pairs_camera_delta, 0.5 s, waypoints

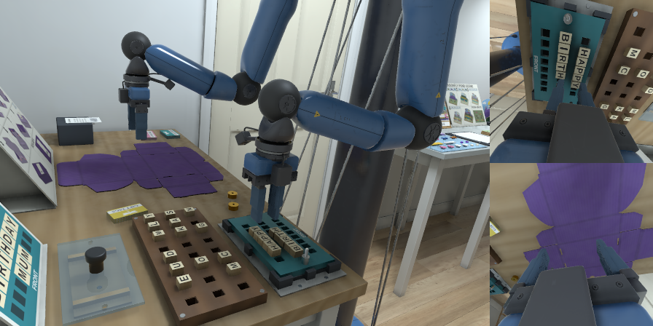R -303 -93 960, -9 94 33, -46 -33 82, 94. L 40 100 677, -9 94 33, -87 8 -48, 29. Base. Camera 369, 9 -94 -33

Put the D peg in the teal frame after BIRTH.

R: position x=-1 y=+1 z=+0 rotation rx=+0.0 ry=+0.0 rz=+0.0 | L: position x=-169 y=+23 z=-88 rotation rx=+0.0 ry=+0.1 rz=-0.1
